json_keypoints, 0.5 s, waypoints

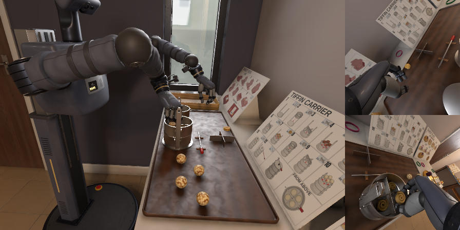R 458 3 111, -2 -5 -100, 79 -61 2, 21, tips 15 22 124, 15 71 125, 6 44 67, -10 41 59, -21 41 53. L 589 257 137, 0 0 -100, -93 38 0, 15, tips 15 -32 125, 24 -62 126, 6 -62 125, -10 -40 66, -21 -39 60. Base. Camera 574 -708 454, -15 91 -39, 98 18 3
{"right": {"points": [460.9, 9.7, 231.3, 442.4, 15.6, 111.1, 474.6, -9.1, 111.8], "thumb": [15.1, 22.3, 124.3], "index": [15.1, 71.3, 125.2], "middle": [6.5, 44.5, 66.5], "ring": [-9.5, 40.9, 59.0], "little": [-21.2, 40.7, 53.3]}, "left": {"points": [588.6, 257.1, 257.4, 573.0, 263.2, 137.3, 605.1, 250.2, 137.4], "thumb": [15.5, -32.1, 124.7], "index": [23.9, -61.9, 125.8], "middle": [6.1, -61.7, 125.0], "ring": [-9.8, -39.8, 66.1], "little": [-21.0, -39.1, 59.5]}, "base": [0.0, 0.0, 0.000]}

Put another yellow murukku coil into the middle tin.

{"right": {"points": [460.1, 9.1, 232.0, 440.5, 15.9, 111.8, 475.0, -10.5, 112.5], "thumb": [14.9, 20.0, 124.4], "index": [14.7, 73.9, 125.2], "middle": [6.5, 44.0, 67.0], "ring": [-9.7, 40.6, 59.5], "little": [-20.8, 40.3, 53.8]}, "left": {"points": [588.1, 256.3, 257.8, 572.2, 262.7, 137.7, 605.2, 249.7, 137.9], "thumb": [15.6, -31.9, 124.7], "index": [23.8, -61.7, 125.8], "ring": [-9.9, -39.7, 66.1], "little": [-21.5, -39.1, 58.9]}, "base": [-0.2, 0.0, -0.001]}
